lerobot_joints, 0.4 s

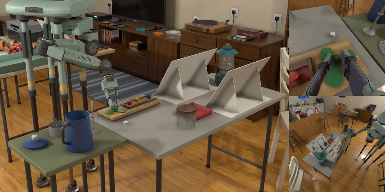R joints 114 103 -105 139 -144 67 97, 550 -376 63, 45 -59 -67, -79 -61 0, 25. Torso joints 619. Base. Camera 1321 -2276 920, -28 89 -37, 95 30 0
{"j1.pos": 113.6, "j2.pos": 103.4, "j3.pos": -105.0, "j4.pos": 138.9, "j5.pos": -143.7, "j6.pos": 66.8, "j7.pos": 96.6, "grip.pos": 21, "t1.pos": 618.8, "forward.pos": 0.0, "left.pos": 0.0, "turn_left.pos": 0.0}

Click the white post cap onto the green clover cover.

{"j1.pos": 113.6, "j2.pos": 103.5, "j3.pos": -105.0, "j4.pos": 138.9, "j5.pos": -143.7, "j6.pos": 66.8, "j7.pos": 96.6, "grip.pos": 35, "t1.pos": 618.8, "forward.pos": 0.0, "left.pos": 0.1, "turn_left.pos": 0.0}
